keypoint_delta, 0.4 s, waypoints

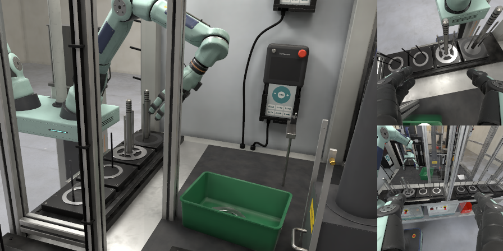R -762 104 1077, 79 49 -37, -43 1 -90, 152, tips 0 -92 177, 15 90 178, -15 90 178. L -59 348 1135, -53 83 18, 41 7 91, 125, tips 0 74 176, 15 -73 179, -15 -73 178. Camera 596, 2 34 94, 100 -5 0

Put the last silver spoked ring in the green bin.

R500500500500500500500500500 L398522502589491521474492614t500500500i500500500m500500500
